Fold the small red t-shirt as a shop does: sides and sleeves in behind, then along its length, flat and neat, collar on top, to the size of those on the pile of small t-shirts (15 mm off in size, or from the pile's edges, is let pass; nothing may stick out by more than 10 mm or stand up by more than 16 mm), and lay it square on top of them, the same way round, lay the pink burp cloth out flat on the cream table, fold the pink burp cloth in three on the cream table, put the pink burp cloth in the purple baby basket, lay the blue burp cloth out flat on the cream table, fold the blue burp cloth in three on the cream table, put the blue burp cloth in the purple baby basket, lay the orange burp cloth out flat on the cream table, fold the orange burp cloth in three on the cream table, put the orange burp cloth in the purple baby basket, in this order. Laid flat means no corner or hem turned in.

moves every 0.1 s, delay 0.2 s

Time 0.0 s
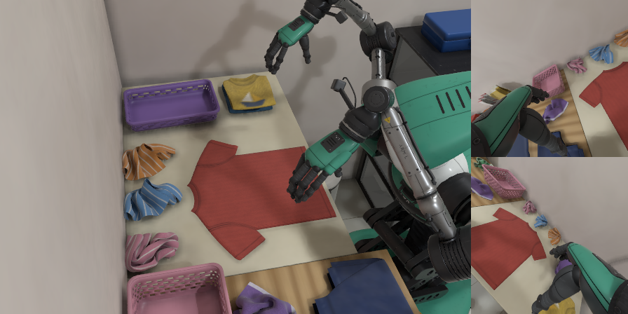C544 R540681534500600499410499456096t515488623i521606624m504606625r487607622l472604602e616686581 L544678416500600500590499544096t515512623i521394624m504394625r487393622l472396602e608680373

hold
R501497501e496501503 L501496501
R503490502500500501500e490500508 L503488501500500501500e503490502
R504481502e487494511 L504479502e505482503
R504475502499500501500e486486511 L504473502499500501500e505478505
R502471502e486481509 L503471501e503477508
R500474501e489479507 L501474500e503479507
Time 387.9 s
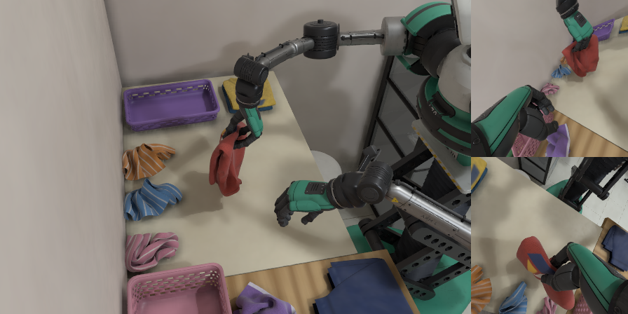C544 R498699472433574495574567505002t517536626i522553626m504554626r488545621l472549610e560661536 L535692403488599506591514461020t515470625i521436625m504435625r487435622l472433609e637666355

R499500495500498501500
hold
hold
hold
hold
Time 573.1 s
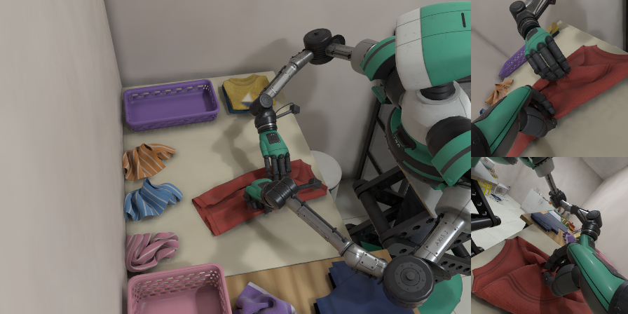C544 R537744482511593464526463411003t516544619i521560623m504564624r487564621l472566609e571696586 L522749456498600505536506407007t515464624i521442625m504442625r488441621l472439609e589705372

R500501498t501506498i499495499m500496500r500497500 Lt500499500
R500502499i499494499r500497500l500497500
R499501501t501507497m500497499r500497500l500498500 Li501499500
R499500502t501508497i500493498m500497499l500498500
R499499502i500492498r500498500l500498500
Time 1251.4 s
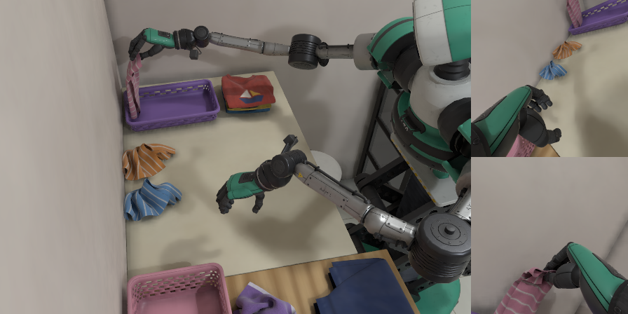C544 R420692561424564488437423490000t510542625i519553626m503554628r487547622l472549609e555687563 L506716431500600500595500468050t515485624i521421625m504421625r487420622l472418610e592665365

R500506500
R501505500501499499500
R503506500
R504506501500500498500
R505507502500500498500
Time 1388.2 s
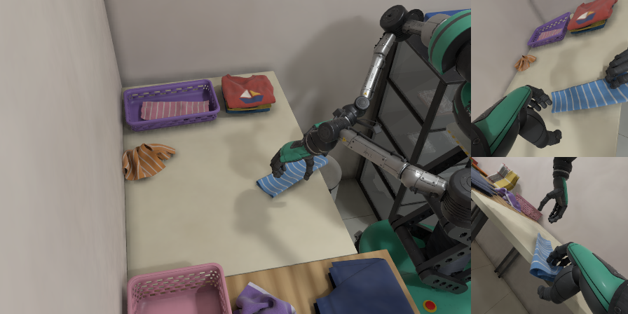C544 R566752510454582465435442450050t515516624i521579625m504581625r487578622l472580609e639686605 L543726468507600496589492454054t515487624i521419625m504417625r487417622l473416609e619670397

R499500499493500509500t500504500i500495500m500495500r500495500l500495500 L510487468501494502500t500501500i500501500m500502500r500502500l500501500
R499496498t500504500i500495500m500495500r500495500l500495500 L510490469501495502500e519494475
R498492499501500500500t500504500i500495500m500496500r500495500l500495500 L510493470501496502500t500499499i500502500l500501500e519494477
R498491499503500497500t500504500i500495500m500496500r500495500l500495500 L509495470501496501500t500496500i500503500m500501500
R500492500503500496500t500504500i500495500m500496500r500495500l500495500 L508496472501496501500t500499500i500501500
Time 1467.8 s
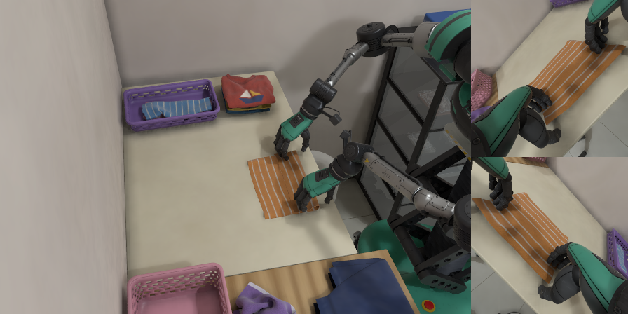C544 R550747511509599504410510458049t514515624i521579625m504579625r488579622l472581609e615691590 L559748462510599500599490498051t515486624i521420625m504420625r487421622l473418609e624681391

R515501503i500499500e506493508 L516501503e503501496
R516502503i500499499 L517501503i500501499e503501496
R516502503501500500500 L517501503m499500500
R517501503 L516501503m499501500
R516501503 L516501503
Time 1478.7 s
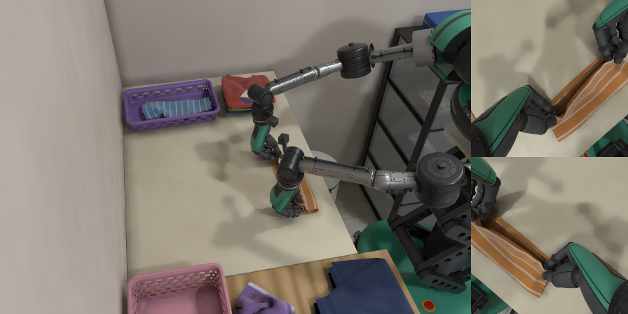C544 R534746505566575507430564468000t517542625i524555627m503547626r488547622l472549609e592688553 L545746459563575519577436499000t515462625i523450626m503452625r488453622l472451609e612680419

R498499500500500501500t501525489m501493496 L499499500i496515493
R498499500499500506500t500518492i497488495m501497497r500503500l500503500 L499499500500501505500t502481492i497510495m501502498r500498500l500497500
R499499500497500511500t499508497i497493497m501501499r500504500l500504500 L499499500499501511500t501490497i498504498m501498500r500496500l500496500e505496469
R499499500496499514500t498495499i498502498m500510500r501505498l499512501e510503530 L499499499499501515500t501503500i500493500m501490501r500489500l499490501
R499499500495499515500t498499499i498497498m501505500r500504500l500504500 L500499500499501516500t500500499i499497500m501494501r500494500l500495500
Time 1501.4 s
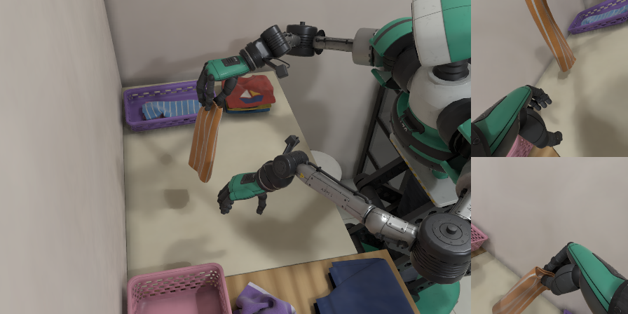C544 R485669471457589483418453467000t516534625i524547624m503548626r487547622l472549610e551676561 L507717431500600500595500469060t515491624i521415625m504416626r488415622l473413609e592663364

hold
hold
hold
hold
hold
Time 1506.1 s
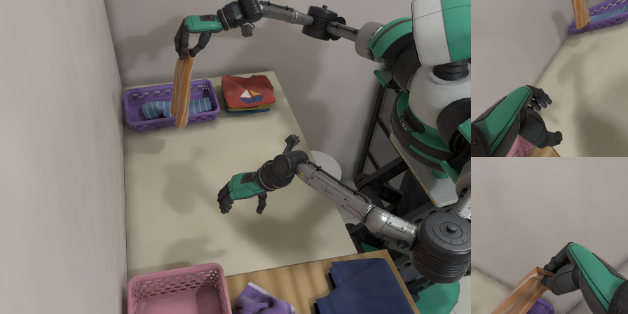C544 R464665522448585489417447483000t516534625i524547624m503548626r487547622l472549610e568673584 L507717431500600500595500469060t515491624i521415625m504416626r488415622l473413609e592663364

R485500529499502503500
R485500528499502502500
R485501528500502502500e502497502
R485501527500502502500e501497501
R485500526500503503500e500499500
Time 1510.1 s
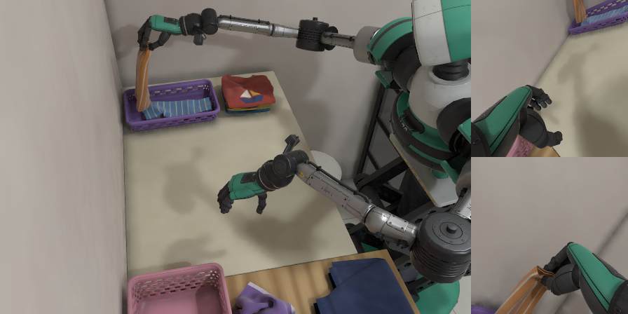C544 R428682561431572495428431495000t516534625i524547624m503548626r487547622l472549610e562680576 L507717431500600500595500469060t515491624i521415625m504416626r488415622l473413609e592663364

hold
hold
hold
hold
hold
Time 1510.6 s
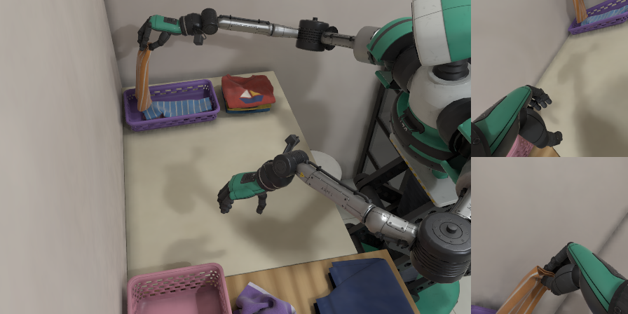C544 R428682561431572495428431495000t516534625i524547624m503548626r487547622l472549610e562680576 L507717431500600500595500469060t515491624i521415625m504416626r488415622l473413609e592663364

R498500499
R495501497
R494501496500500501500
R494501497
R495501498500499501500
R495501497
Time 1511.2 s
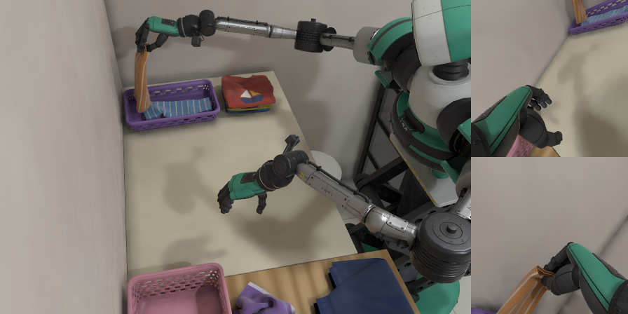C544 R426683560430572495429430495000t516534625i524547624m503548626r487547622l472549610e560680574 L507717431500600500595500469060t515491624i521415625m504416626r488415622l473413609e592663364

R496502498
R496503498500500501500
R497503498500499501500
R497503498500499500500
R498503499500499499500
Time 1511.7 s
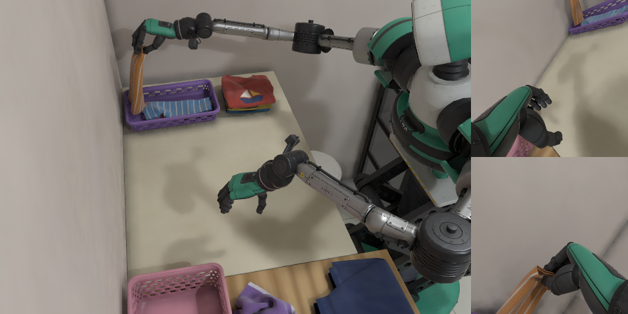C544 R424684558430571494430429494000t516534625i524547624m503548626r487547622l472549610e558680572 L507717431500600500595500469060t515491624i521415625m504416626r488415622l473413609e592663364

R498504499
R498505499500499499500
R499506499
R501506500500499499500
R503506500500499498500
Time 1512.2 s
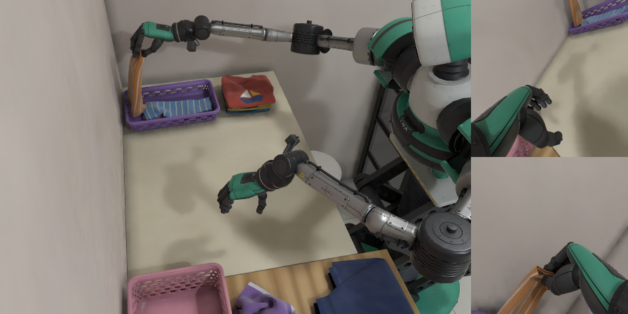C544 R422686558431572493429430493000t516534625i524547624m503548626r487547622l472549610e557680570 L507717431500600500595500469060t515491624i521415625m504416626r488415622l473413609e592663364

R504506501
R506506502500499498500
R507507502e506499508
R507507502500499498500
R507507502500499498500
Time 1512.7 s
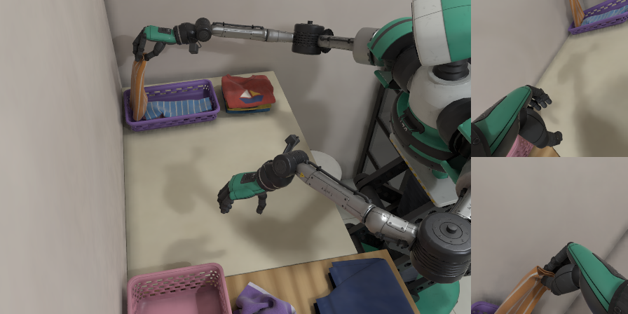C544 R424690558433574492427433492000t516534625i524547624m503548626r487547622l472549610e558680571 L507717431500600500595500469060t515491624i521415625m504416626r488415622l473413609e592663364

R508508502501499497500
R508509502501499497500
R508508502500500497500
R509508502500500497500
R509509502500499497500
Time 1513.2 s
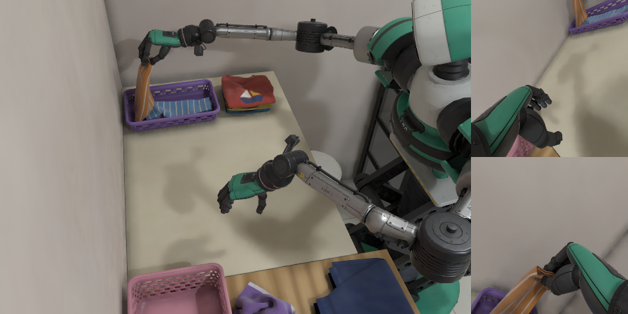C544 R428695560436577492424436490000t516534625i524547624m503548626r487547622l472549610e561680575 L507717431500600500595500469060t515491624i521415625m504416626r488415622l473413609e592663364

R509508503500499497500
R508508502
R506505501500500498500
hold
hold
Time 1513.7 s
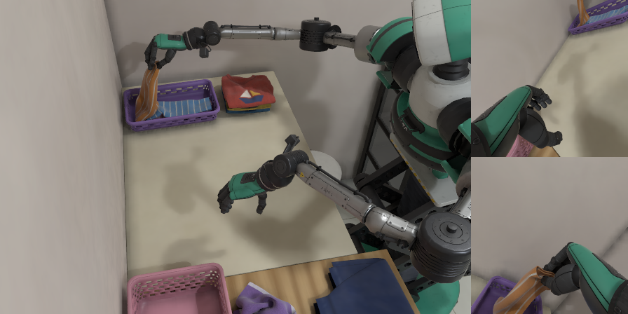C544 R433700561440580492421440490000t516534625i524547624m503548626r487547622l472549610e564681579 L507717431500600500595500469060t515491624i521415625m504416626r488415622l473413609e592663364

hold
hold
hold
R499499500
hold
hold
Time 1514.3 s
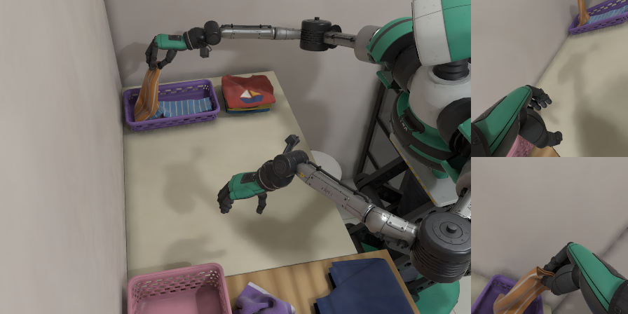C544 R433700561441580492420440490000t516534625i524547624m503548626r487547622l472549610e565681579 L507717431500600500595500469060t515491624i521415625m504416626r488415622l473413609e592663364

R500499500501500501500
hold
R501499500500500500500
hold
R502501501
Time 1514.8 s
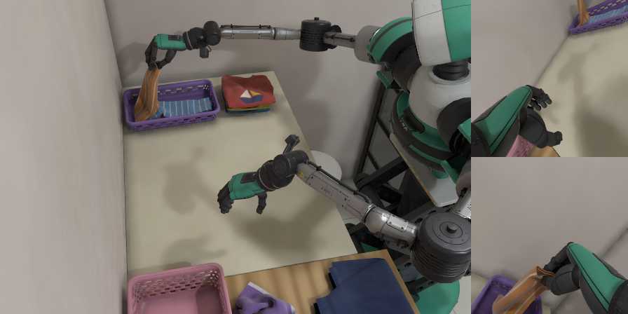C544 R433700561440580492421440489000t516534625i524547624m503548626r487547622l472549610e564681579 L507717431500600500595500469060t515491624i521415625m504416626r488415622l473413609e592663364

R505503502500499498500
R508505502500499497500
R509506502501500497500
R510508503501500496500
R510508503500499496500
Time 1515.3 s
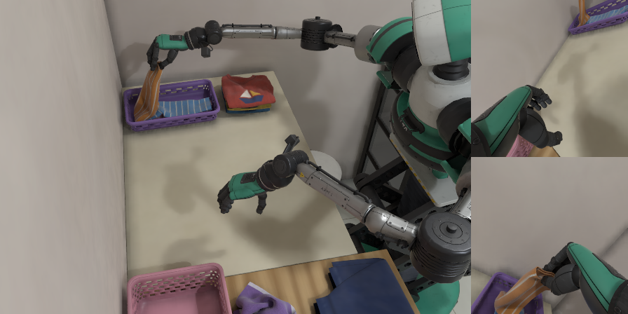C544 R435701561442581492420442489000t516534625i524547624m503548626r487547622l472549610e566681580 L507717431500600500595500469060t515491624i521415625m504416626r488415622l473413609e592663364

R511508503500499496500
R512510503501499496500
R514511503501499495500
R515512504501499495500
R515513503500499494500
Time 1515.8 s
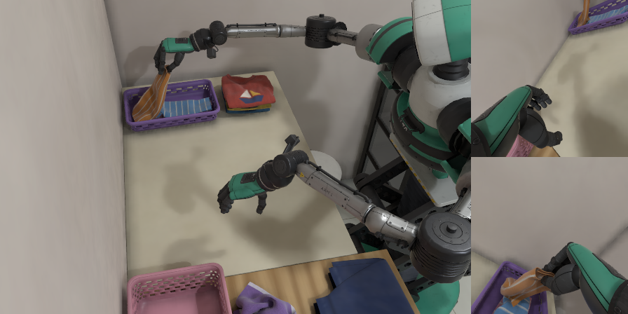C544 R440706563448585492416448487000t516534625i524547624m503548626r487547622l472549610e569680584 L507717431500600500595500469060t515491624i521415625m504416626r488415622l473413609e592663364

R516515504501499493500
R517516504501498493500
R517517504501498494500
R516515503501498494500
R516514503501499493500
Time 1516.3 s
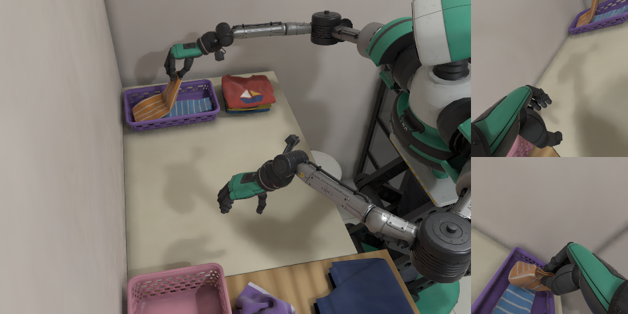C544 R449714565458591493411458485000t516534625i524547624m503548626r487547622l472549610e574679588 L507717431500600500595500469060t515491624i521415625m504416626r488415622l473413609e592663364

R514513503501499494500
R513512503501498494500
R512511502501498494500
R511509502501499495500
R510509501501499495500
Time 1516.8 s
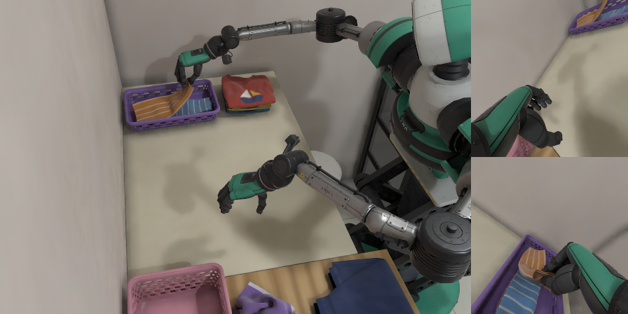C544 R457722567468595494407468481000t516534625i524547624m503548626r487547622l472549610e578678590 L507717431500600500595500469060t515491624i521415625m504416626r488415622l473413609e592663364

R509508501501499495500
R509508502500499495500
R508507502500499496500
R506505501501499497500
hold
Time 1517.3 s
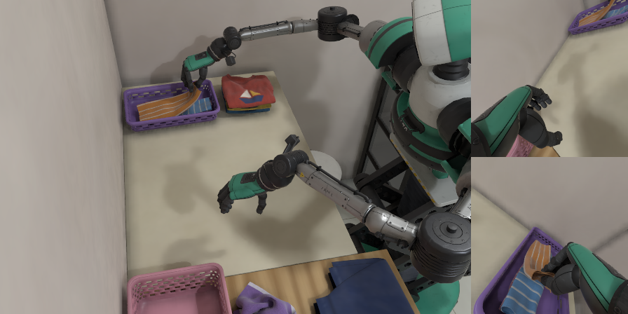C544 R463727568477597495405477479000t516534625i524547624m503548626r487547622l472549610e580678591 L507717431500600500595500469060t515491624i521415625m504416626r488415622l473413609e592663364

R501499500
hold
hold
hold
R502502500500500498500
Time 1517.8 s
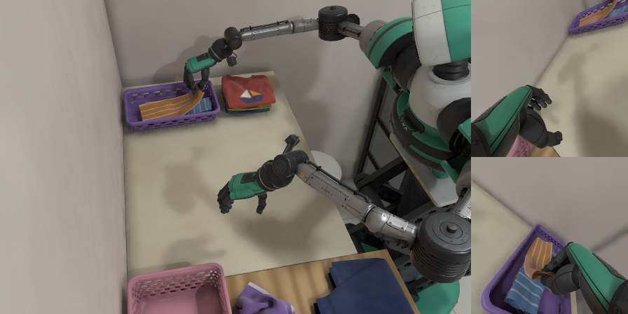C544 R464729569480598496405479478000t516534625i524547624m503548626r487547622l472549610e580677592 L507717431500600500595500469060t515491624i521415625m504416626r488415622l473413609e592663364

R503504500500500496500
R504506500501499495500
R505506501501499495500
R506508501501499495500
R507508500501499494500
R507509500502500494500
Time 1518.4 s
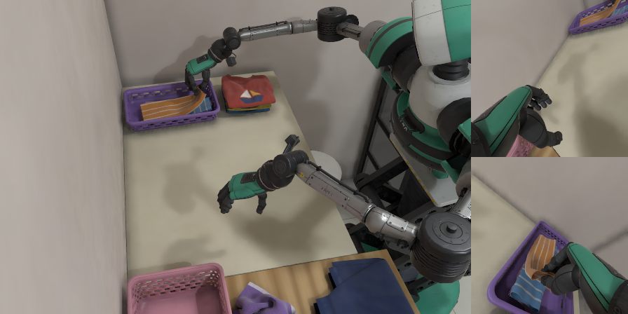C544 R466731569486599496404486477000t516534625i524547624m503548626r487547622l472549610e579678591 L507717431500600500595500469060t515491624i521415625m504416626r488415622l473413609e592663364

R506508500502500494500
R505507500501500495500
R504506501500500496500
R502504501500500500500t501520493i496493497m502496497r500502500l500502500
R501502500500500502500t500512497i497501499m501502498r500505500l499505500
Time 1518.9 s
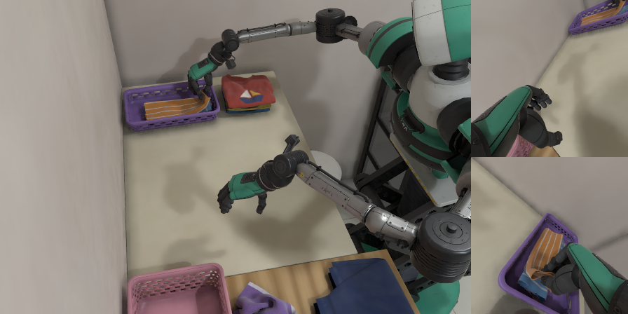C544 R470736569496600499403496476000t516534625i524547624m503548626r487547622l472549610e578679590 L507717431500600500595500469060t515491624i521415625m504416626r488415622l473413609e592663364

R501501500501500498500t499503499i499508500m501510500r500511500l500509500
R500501500502500492500t500506499i499507500m500505499r500506500l500505500
R499501499502500489500t500500499i499512500m500509500r500508500l500505500
R499501499502500488500t501500500i499509499m500503499r500503500l500504500
R500501500502500488500t500494500i499509499m500506500r500506500l500506500e482499487
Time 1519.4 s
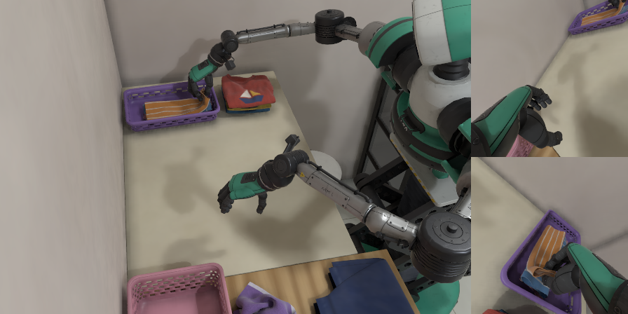C544 R470737570501600500403501476003t515536624i522553625m504556625r487556622l472557610e576680589 L507717431500600500595500469060t515491624i521415625m504416626r488415622l473413609e592663364

R501500500503500489500t500496500i500502500m500502500l501505500
R501500500503500489500t500494500i500503501m500505500r500506500l501506500
R500501499503500488500t500495500m500504500l500505500
R500501499503500486500t500492500i500506500m500507500r500507500l500507500
R500501499503500484500t500497500i500502500m500503500r500503500l500503500
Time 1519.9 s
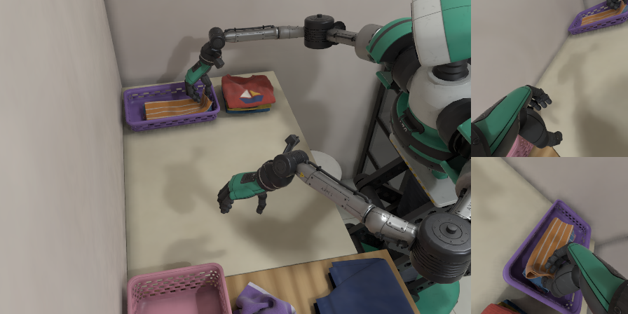C544 R471738570522597505405523477015t515532624i521563625m504562625r487563622l473564610e567680582 L507717431500600500595500469060t515491624i521415625m504416626r488415622l473413609e592663364

R501501498503500487500t500494500i500506500m500506500r500506500l500507500
R502500498502499491500
R502500500501499495500
hold
hold
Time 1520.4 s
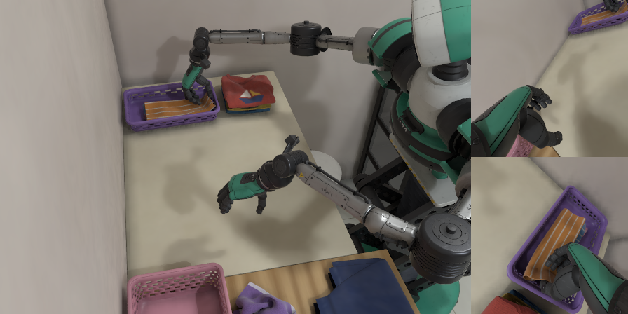C544 R472738570544589510413545479031t515524624i521570625m504570625r487571622l472573610e555679568 L507717431500600500595500469060t515491624i521415625m504416626r488415622l473413609e592663364

hold
hold
R499499500t500497500i500502500m500502500r500502500l500502500
R498498500500500499500t500496500i500504500m500503500r500504500l500503500
R498497499t500495500i500505500m500505500r500505500l500504500
R498498499t500497500i500503500m500503500r500503500
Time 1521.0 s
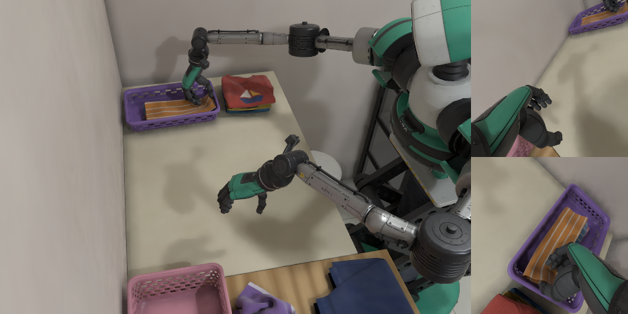C544 R472738570545589511414547479035t515522624i521572625m504572625r487572622l472575610e554678566 L507717431500600500595500469060t515491624i521415625m504416626r488415622l473413609e592663364

R497499499501500499500t500496500i500504500m500504500r500504500l500504500
R496498499i500502500
R497498498500500499500t500496500i500504500m500504500r500504500l500504500
R498499499500500498500
hold
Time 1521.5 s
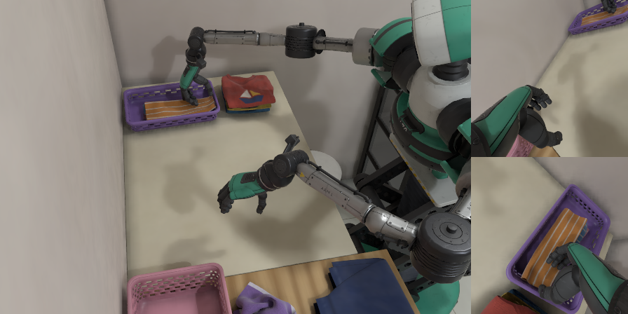C544 R470736570547588512415548479047t515516624i521578625m504578625r487579622l472581610e550677561 L507717431500600500595500469060t515491624i521415625m504416626r488415622l473413609e592663364

hold
hold
hold
R500489501500500503500t500499500m500501500r500501500 L503497500t500501500i500499500m500499500r500499500l500499500
R501477501499500505500t500497500i500502500m500502500r500502500l500502500 L505496499500499501500t500503500i500498500m500497500r500497500l501500501
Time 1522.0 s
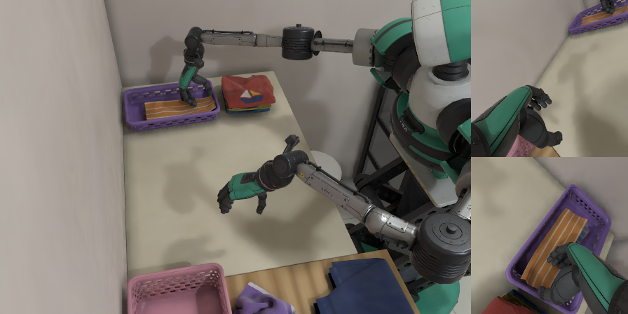C544 R470736569548587512416550479052t515513624i521581625m504581625r487581622l472583610e548675556 L507717431500600500595500469060t515491624i521415625m504416626r488415622l473413609e592663364

R503471502499500506500 L506494499500498502500
R504471501498500507500i500502500m500502500r500502500 L506494500i500498500m500497500r500497500l500498500
R505469500498501509500t500496500i500504500m500504500r500504500l501503500 L506494500501499501500t500502500i500498500r500498500l499497499
R507467498497501511500t500498500i500502500m500502500r500502500l500502500 L507495499501498501500t500503500i500497500m500498500r500498500l499496499
R510465496497500512500t501494500i500506500m500506500r500506500l500505499 L507494499500498501500i500497500m500497500r500498500
